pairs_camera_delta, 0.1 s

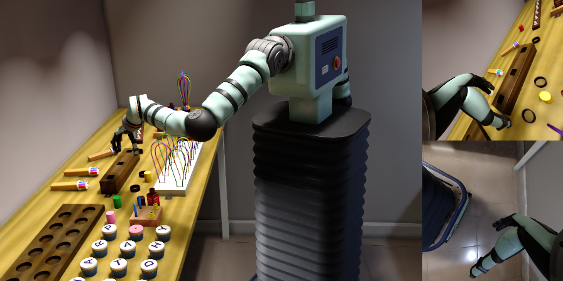R 507 227 2121, 45 84 -29, -32 46 83, 81, tips 13 -10 103, 18 89 104, 3 90 105. L -292 37 1605, 6 92 38, 85 16 -51, 64, tips 13 -1 104, 18 -77 105, 3 -77 105. Base. Camera 1588, -6 -93 -37

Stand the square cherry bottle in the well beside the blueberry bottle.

R: position x=+0 y=+0 z=+0 rotation rx=-0.1 ry=+0.0 rz=+0.0 thumb thumb_x=+0 thumb_y=+0 thumb_z=+0 index index_x=+0 index_y=+0 index_z=+0 middle middle_x=+0 middle_y=+0 middle_z=+0 | L: position x=+0 y=+0 z=+1 rotation rx=-0.2 ry=+0.0 rz=+0.0 grip=-1 thumb thumb_x=+0 thumb_y=+0 thumb_z=+0 index index_x=+0 index_y=+0 index_z=+0 middle middle_x=+0 middle_y=+0 middle_z=+0 | base forward=-21 left=+8 turn_left=+3.5
